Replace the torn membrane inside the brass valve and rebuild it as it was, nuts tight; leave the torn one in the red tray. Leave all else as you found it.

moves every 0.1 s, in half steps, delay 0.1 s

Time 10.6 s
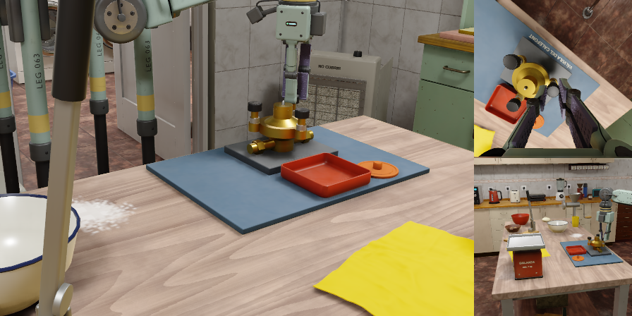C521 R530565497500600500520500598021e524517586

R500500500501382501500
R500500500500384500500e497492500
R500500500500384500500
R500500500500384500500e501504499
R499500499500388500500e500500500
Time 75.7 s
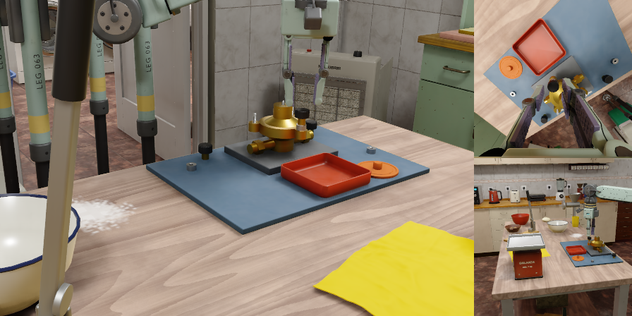C521 R532561476500600500400500504032e525511565

hold
hold
R500500500500500500500
R500502500
R499508501
R499516501
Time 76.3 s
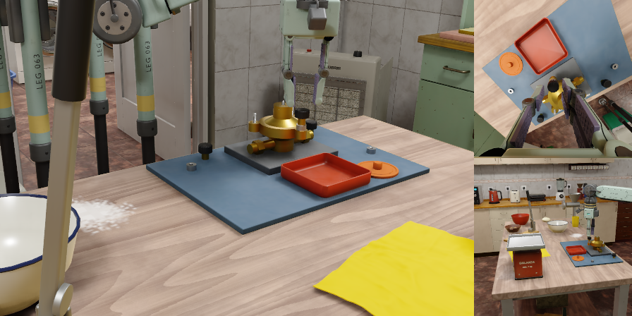C521 R532561476500600500400500495032e525511565

R500522500
R500520500
R500514500
R500506500500500500481
R500504500
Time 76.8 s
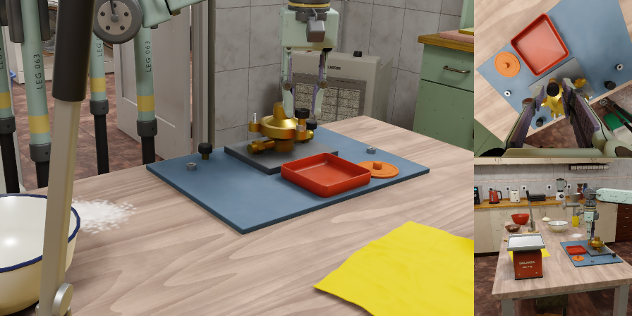C521 R532565476500600500400500495032e526513566

R500502500500486500500
R500500500500464500500
R500500500500436500500
R500500500500410500500e493482502
R500500500500392500500e501502501
